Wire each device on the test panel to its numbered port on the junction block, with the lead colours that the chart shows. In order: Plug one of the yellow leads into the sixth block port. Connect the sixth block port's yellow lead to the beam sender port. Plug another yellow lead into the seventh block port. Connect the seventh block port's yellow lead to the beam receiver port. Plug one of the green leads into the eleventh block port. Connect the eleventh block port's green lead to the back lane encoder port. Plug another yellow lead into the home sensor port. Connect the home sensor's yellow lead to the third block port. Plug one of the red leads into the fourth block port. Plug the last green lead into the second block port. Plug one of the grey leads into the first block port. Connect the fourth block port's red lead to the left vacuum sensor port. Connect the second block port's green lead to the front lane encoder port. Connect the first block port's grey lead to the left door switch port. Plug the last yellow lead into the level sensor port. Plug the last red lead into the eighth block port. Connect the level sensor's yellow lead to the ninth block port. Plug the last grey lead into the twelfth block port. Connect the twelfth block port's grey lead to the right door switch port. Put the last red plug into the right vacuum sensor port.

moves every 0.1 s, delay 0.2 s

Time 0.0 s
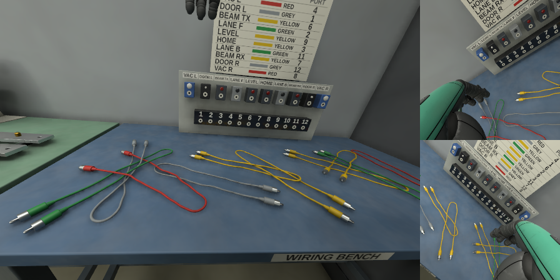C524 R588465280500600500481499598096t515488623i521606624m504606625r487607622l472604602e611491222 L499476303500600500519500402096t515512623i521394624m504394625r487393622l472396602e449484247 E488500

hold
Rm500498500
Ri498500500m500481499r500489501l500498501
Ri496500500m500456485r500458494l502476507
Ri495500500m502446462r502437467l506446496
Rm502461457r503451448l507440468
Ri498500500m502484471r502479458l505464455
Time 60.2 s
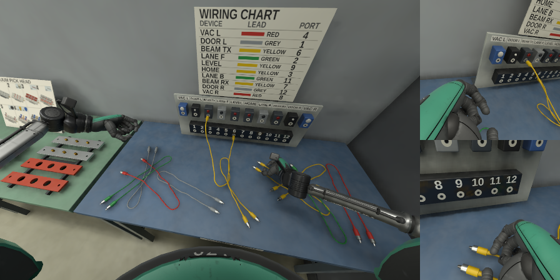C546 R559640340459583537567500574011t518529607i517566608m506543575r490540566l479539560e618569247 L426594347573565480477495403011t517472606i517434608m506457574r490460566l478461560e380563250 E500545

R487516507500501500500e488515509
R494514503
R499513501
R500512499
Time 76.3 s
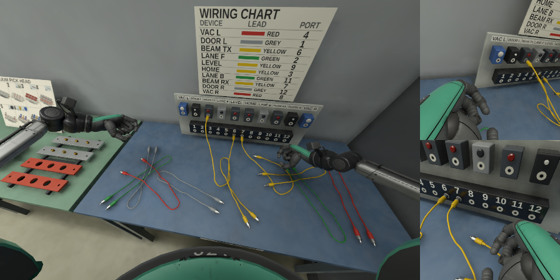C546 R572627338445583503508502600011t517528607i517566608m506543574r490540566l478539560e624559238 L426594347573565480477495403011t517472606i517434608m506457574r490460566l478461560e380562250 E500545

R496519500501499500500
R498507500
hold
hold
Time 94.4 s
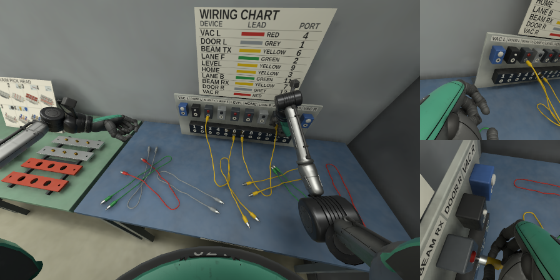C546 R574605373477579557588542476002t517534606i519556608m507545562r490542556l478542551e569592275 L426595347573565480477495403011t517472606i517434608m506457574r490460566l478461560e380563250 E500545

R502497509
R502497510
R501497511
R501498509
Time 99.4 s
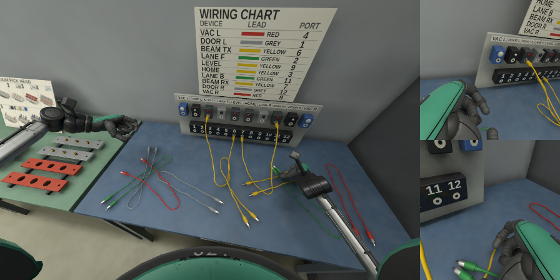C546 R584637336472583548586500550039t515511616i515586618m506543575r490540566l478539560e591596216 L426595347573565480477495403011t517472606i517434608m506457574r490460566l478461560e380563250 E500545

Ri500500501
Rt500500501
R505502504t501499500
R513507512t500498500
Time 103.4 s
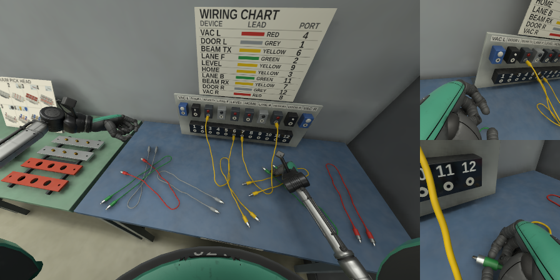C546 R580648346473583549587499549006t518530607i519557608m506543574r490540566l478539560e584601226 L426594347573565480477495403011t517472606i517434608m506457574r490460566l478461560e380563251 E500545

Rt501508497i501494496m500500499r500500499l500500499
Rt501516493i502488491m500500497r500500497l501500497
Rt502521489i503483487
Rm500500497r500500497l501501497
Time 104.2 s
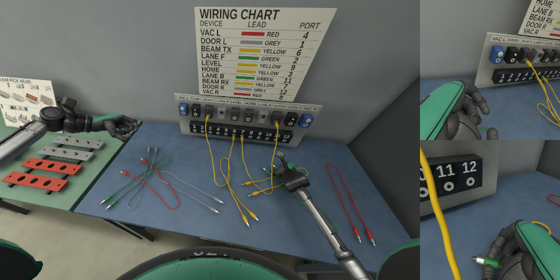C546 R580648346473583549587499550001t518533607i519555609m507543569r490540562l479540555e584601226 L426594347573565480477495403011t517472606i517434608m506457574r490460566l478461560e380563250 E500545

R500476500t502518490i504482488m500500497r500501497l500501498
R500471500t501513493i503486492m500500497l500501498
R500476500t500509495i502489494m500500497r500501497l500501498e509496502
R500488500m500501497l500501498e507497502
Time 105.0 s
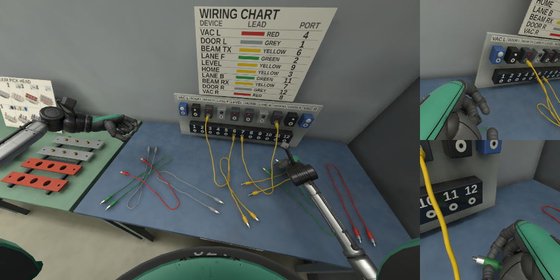C546 R579637346472583549587500549002t518533607i518556609m507545563r490542556l478542551e587600226 L426594347573565480477495403011t517472606i517434608m506457574r490460566l478461560e380563250 E500545

hold
R500497501498504503500
R499494503495511509500
R498490504493517514500
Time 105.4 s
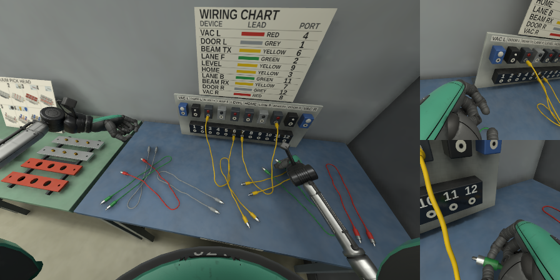C546 R580636346472583548588502548002t518533607i518556609m507545563r490542556l478542551e587600226 L426595347573565480477495403011t517472606i517434608m506457574r490460566l478461560e380563250 E500545

R498489505492520516500t501510495i503488493
R497489505493520517500t501512493i503486491
R498490504494519517500t501514492i503485490
R498490504496519517500t501513493i503486491
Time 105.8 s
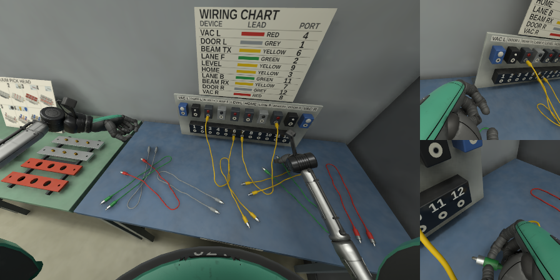C546 R579632348466581548594526522002t518533607i518555609m507545563r489542556l478542551e578604235 L426595347573565480477495403011t517472606i517434608m506457574r490460566l478461560e380563250 E500545

R498491505497519516500t501511494i502487492r500501499
R499493506498518515500t501509495i502489493e490501518
R500496509499515513500e500498516
R501500513500512510500e503496516
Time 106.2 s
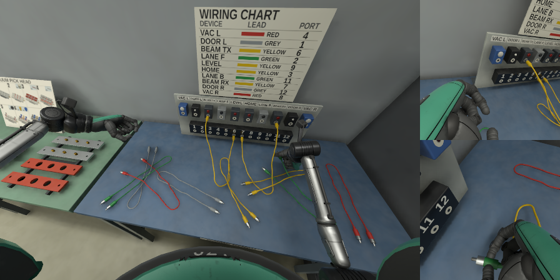C546 R578628350462574555587548496002t517533607i521556609m507545563r490543555l478542551e571605243 L426595347573565480477495403011t517472606i517434608m506457574r490460566l478461560e380563250 E500545

R502503518500508507500
R503508521500505505500
R504511524
R503510520t502512494i501487492
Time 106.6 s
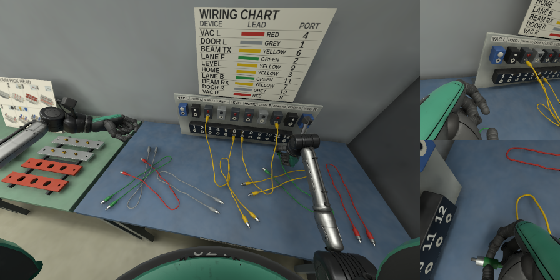C546 R579630357460570559580558485002t517533607i520556609m507545563r490543555l478542551e571603250 L426594347573565480477495403011t517472606i517434608m506457574r490460566l478461560e380563250 E500545

R502504511t502513492i501485490
R501501502500501500500t503515491i503484489
Rt501511494i502487493m500501499
Rt501510495i502489494
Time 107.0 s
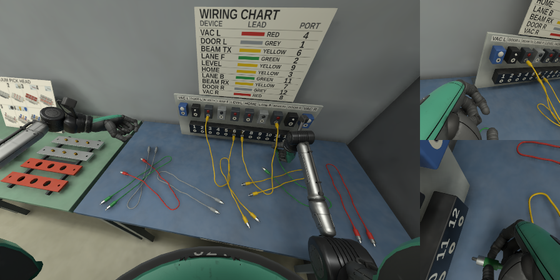C546 R580632363460570560579559484002t518533607i519555609m507545563r490543555l478542551e570602255 L426595347573565480477495403011t517472606i517434608m506457574r490460566l478461560e380563250 E500545

hold
Rm500500501
R501499502
R503498506501501500500
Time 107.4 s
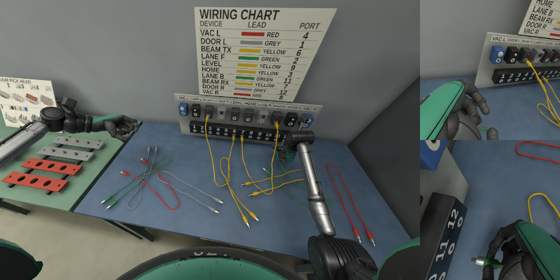C546 R580632363460570560579559484003t517533607i520556609m507546562r490543555l478542551e570602255 L426595347573565480477495403011t517472606i517434608m506457574r490460566l478461560e380563250 E500545

R505498511501502500500
R505498513500502500500
R504498512500502500500
R503499509
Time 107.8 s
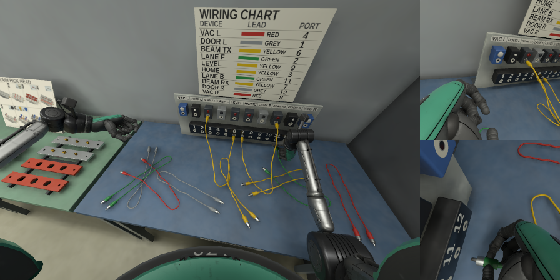C546 R581632367462569561579559483003t517533607i520556609m507546563r490543555l478542551e570601258 L426595347573565480477495403011t517472606i517434608m506457574r490460566l478461560e380563250 E500545

R502499507
R501499506
R501499506
R501500506
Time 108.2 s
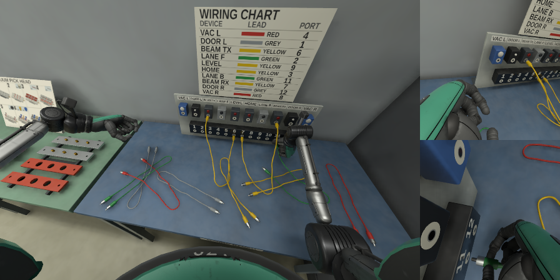C546 R582631370462569562578559482003t517533607i520556609m507546563r490543555l478542551e570599262 L426595347573565480477495403011t517472606i517434608m506457574r490460566l478461560e380563250 E500545

R501500504
R500499503
Rt502512494i501487492
Rt502514492i502485490
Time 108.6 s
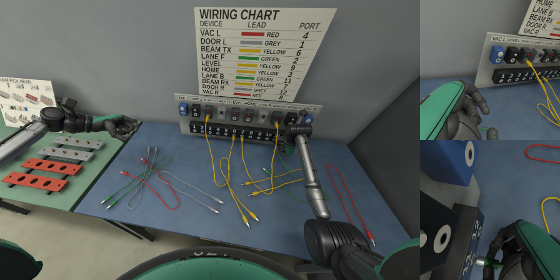C546 R583631372462569562579559482003t517533607i520556609m507546563r490543555l478542551e570599263 L426595347573565480477495403011t517472606i517434608m506457574r490460566l478461560e380563250 E500545

Rt503515491i502483489
Rt503518489i503481487
R500499503t503520488i504480486
R501498505
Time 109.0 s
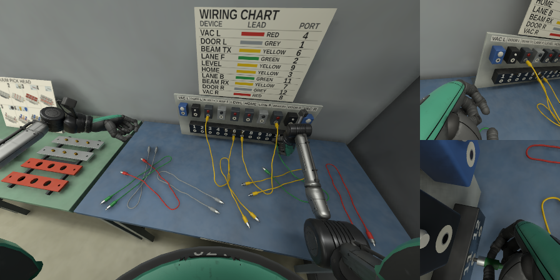C546 R583631372462569562579559482002t516533607i519555609m507546563r490543555l478542551e570599263 L426595347573565480477495403011t517472606i517434608m506457574r490460566l478461560e380563250 E500545

R501498508
R500497509
R500497511
R500498512
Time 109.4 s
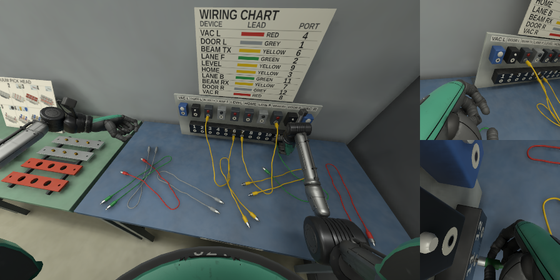C546 R583631373462569561578559481002t515534607i519556609m507546563r490543555l478542551e570598265 L426594348573565480477495403011t517472606i517434608m506457574r490460566l478461560e380563251 E500545

hold
R500498506
R500499502
R499499499
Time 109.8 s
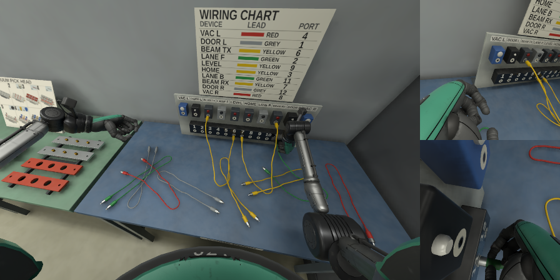C546 R583631375462569561578559481002t514534607i518556609m507546563r490543555l478542551e570597267 L426594348573565480477495403011t517472606i517434608m506457574r490460566l478461560e380563251 E500545

R499499499
hold
hold
hold
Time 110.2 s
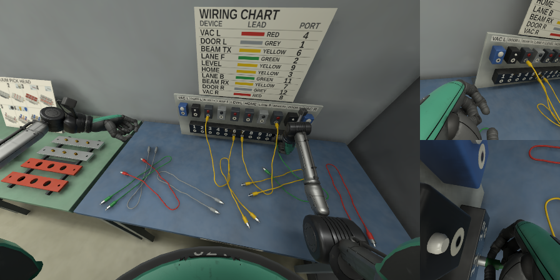C546 R583631373462569562578559481002t515534607i519556609m507546563r490543555l478542551e570598265 L426595347573565480477495403011t517472606i517434608m506457574r490460566l478461560e380563250 E500545

hold
R500496503
R500494506
R501494508
R501494510
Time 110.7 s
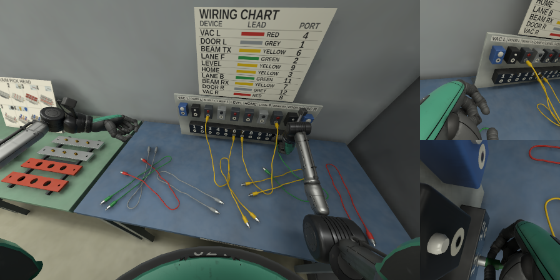C546 R583631374462569561578559481002t515534607i518556609m507546563r490543555l478542551e570597266 L426595347573565480477495403011t517472606i517434608m506457574r490460566l478461560e380563250 E500545

R501494510
hold
R499496509
R499497509
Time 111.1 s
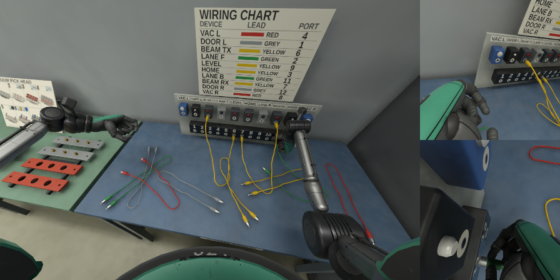C546 R583631375462570561578559481002t513535606i518556610m507546563r490543555l478542551e570597268 L426594348573565480477495403011t517472606i517434608m506457574r490460566l478461560e380563251 E500545

R501497508
R503497508
R502499508
R501501508
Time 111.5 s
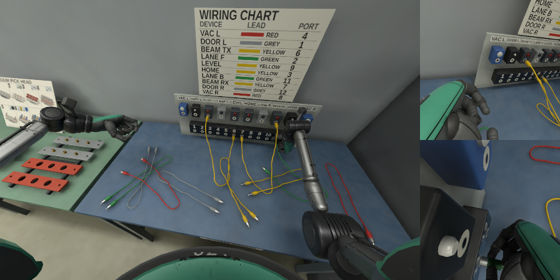C546 R583631375462569561578559481002t513535606i518556610m507546563r490543555l478542551e570597268 L426594348573565480477495403011t517472606i517434608m506457574r490460566l478461560e380563251 E500545

R500501504e504500500
R500500500
R500500500
hold
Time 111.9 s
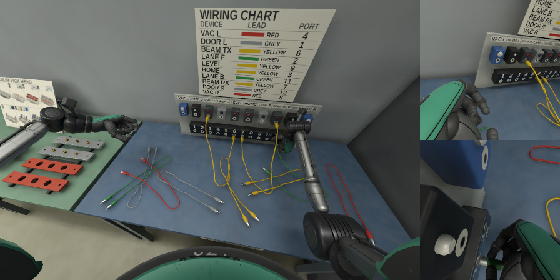C546 R583631375463569562578559482002t513534606i518556610m507546563r490543555l478542551e571597266 L426594347573565480477495403011t517472606i517434608m506457574r490460566l478461560e380563251 E500545

hold
hold
R500500501
hold
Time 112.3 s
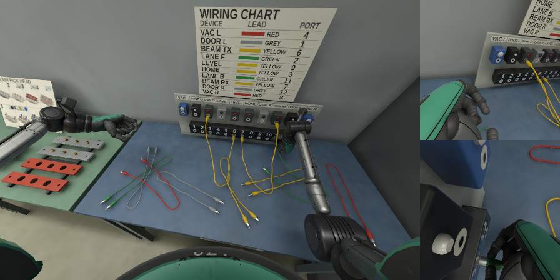C546 R583631374462569562578559482002t514534606i519556610m507546563r490543555l478542551e571597266 L426594347573565480477495403011t517472606i517434608m506457574r490460566l478461560e380563250 E500545

hold
Rt506518489r500500501
Rt505512494i503487490m500499503r500498502l500499501
Rt504502499i500500496m500498507r500499503l501499503
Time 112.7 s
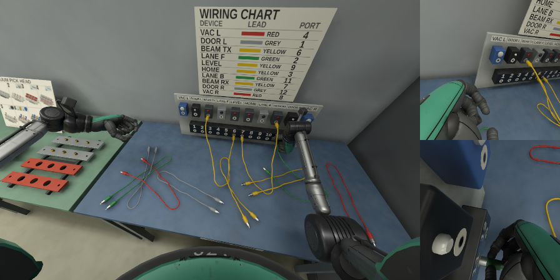C546 R583631374462569562579559482002t514534607i519556610m507546563r490543556l478542551e571597265 L426594347573565480477495403011t517472606i517434608m506457574r490460566l478461560e380563250 E500545

Rt503495500i499509498m500500507r500499506l501498507
Rt503493501i499510499m500499507r500499505l501499505
Rt502493501i499508500m500500505
Rt501498500i500503500r500500502l500500502
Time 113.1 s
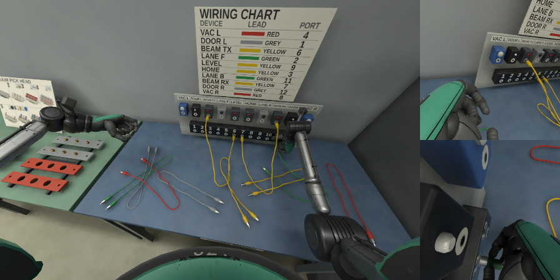C546 R583631374462569562579559482009t517530607i518564607m507544571r490541562l479540557e571597265 L426594347573565480477495403011t517472606i517434608m506457574r490460566l478461560e380563250 E500545

Rt500500499i500499500m499500502r500500502
Ri500499500m499500502r500500502l500500502
Rr500500502
R500500500
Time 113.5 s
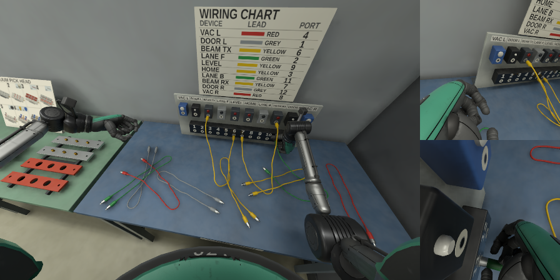C546 R583631374462569562579559482012t518528606i517566608m506543574r490541564l478539559e571597266 L426594347573565480477495403011t517472606i517434608m506457574r490460566l478461560e380563250 E500545

R502497499r500499501
R504493496
R508486489
R511481481
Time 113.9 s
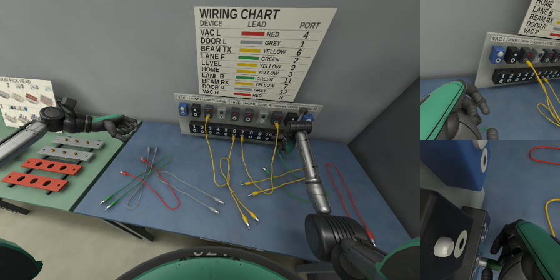C546 R584629374462569562579559482012t518528606i517566608m506544575r490540566l478540559e571597265 L426594347573565480477495403011t517472606i517434608m506457574r490460566l478461560e380563250 E500545

R511479471m500500499
R508481462
R502487452
R496493445e501513452
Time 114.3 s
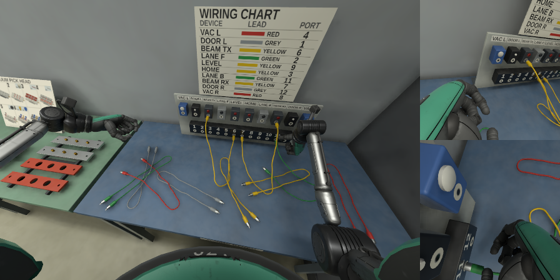C546 R588622362463569562579559482012t518528606i517566608m506543574r490540566l478540559e574600257 L426594347573565479477495403011t517472606i517434608m506457574r490460566l478461560e380563250 E500545

R491497440e498511445
R490498438e495508442
R489497440e496503442
R486494445e506496445
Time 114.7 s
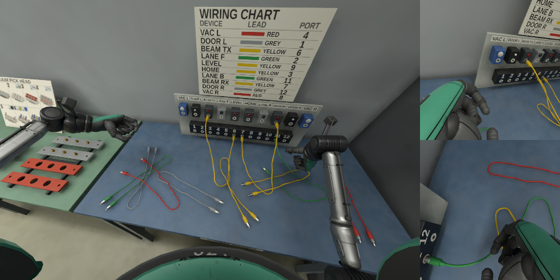C546 R585619338463569562579559482012t518528606i517566608m506543574r490540566l478540559e573605235 L426594347573565480477495403011t517472606i517434608m506457574r490460566l478461560e380563250 E500545

R475485456e504494459
R467480469e497497477
R476485484
R490495495
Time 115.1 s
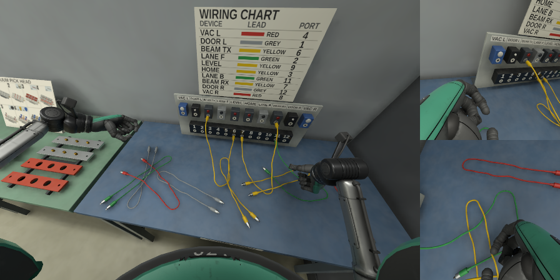C546 R576614319463569562579559482012t518528606i517566608m506543574r490540566l478540559e573604218 L426594347573565480477495403011t517472606i517434608m506457574r490460566l478461560e380563251 E500545

hold
R500500501500500500500
hold
hold
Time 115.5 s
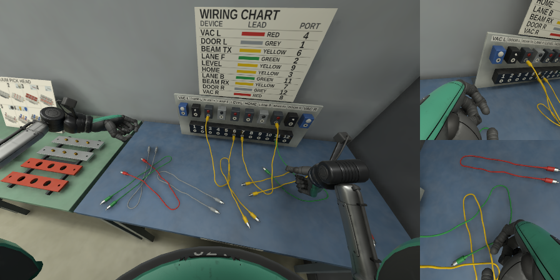C546 R574613318462569562579559482012t518528606i517566608m506543574r490540566l478540559e573604217 L426595347573565480477495403011t517472606i517434608m506457574r490460566l478461560e380563250 E500545

R500500500
hold
hold
hold
R500500500i500500501
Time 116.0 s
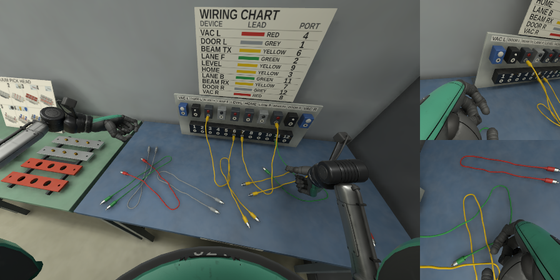C546 R574613318463569562579559482012t518528606i517566608m506543574r490540566l478540559e573604217 L426595347573565480477495403011t517472606i517434608m506457574r490460566l478461560e380563250 E500545

Rt500497505i499504507
Rt500486515i497517516
Rt501473517i497531515
Rt497466510i499529507
Rt498475502
Rt498488499i501509499
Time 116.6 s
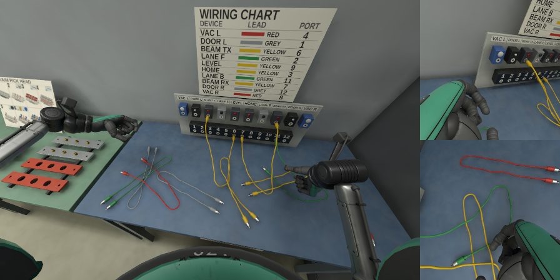C546 R574613318463569562579559482046t518507623i514593625m506543574r490540566l478540559e573604217 L426595347573565480477495403011t517472606i517434608m506457574r490460566l478461560e380563250 E500545

Rt499496499
hold
R501501500499498499500t500507501i500497501
R504505499496492495500t500513501i500492501
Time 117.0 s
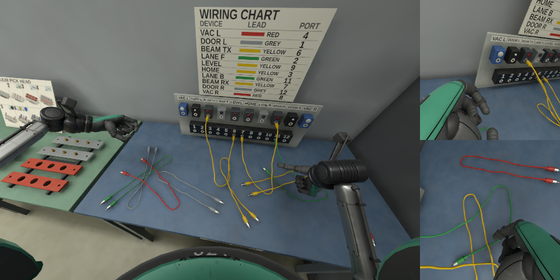C546 R574613318463569562579559482071t515488623i515605624m506543574r490540566l478540559e573604217 L426595347573565480477495403011t517472606i517434608m506457574r490460566l478461560e380563250 E500545

R506508499495487492500t500515501i500488501
R505507499496490494500t500512500i500490500
Rt500512500i500494499
Rt500513500i500493499
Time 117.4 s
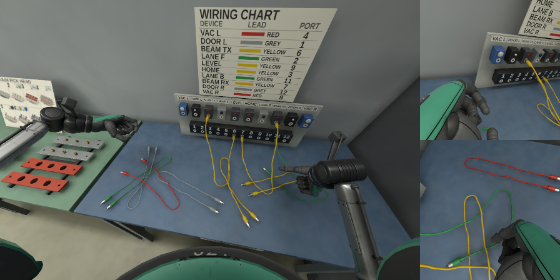C546 R575615317461575554585552489051t515503625i515593627m506543574r490540566l478540559e578602217 L426595347573565480477495403011t517472606i517434608m506457574r490460566l478461560e380563250 E500545

Rt500513500i500490500
Rt500510500i500489500
Rt500509500i500488500
Rt500508500i500488500
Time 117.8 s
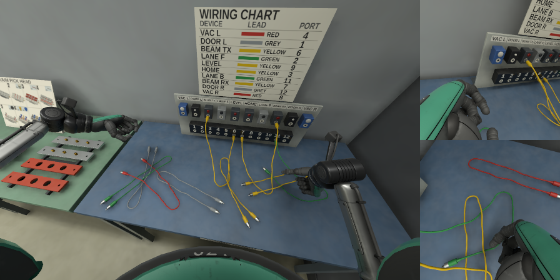C546 R575616317461576553585551490030t515518625i515582626m506543574r490540566l478540559e578602217 L426595347573565480477495403011t517472606i517434608m506457574r490460566l478461560e380563250 E500545

Rt500509500i500488500
Rt500500499i500497500
R500500500499498499500t501510497i501489497m500500499r500500499l501500499
R503505499497491495500t500502500i500496500m500500501r500500501l501499500
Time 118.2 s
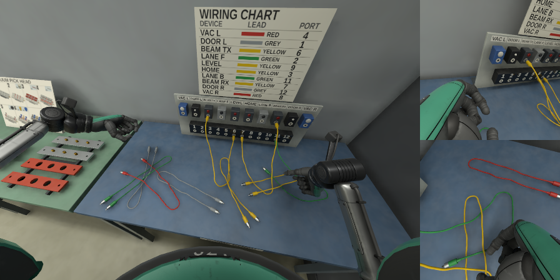C546 R575616317461576553585551489013t515528625i515568626m506543574r490540566l478540559e578602217 L426595347573565480477495403011t517472606i517434608m506457574r490460566l478461560e380563250 E500545

R507510499495484490500i500497501r500500501
R509513498495481488500i499501501m500500501l500500501
R509513498495480488500t501514496i502486495m500500498r500501498l500500499e526487494
R508512497496480487500t500501500i500499500m500501500r500501500l500501500e526486493
